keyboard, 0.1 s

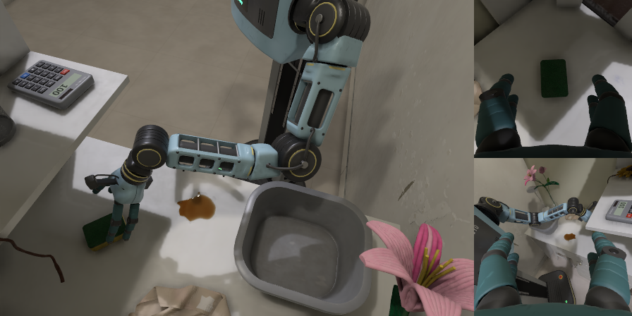R -194 310 725, 42 39 -82, -89 34 -29, 112, tips 19 -66 131, 19 66 131, -19 66 131, -19 -66 131. L -255 648 302, -51 82 -25, -46 -1 89, 112, tips 19 66 131, 19 -66 131, -19 -66 131, -19 66 131. Camera 749, 5 81 58, 100 -6 0

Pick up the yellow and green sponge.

L> a4 f4 w1 i1 l1
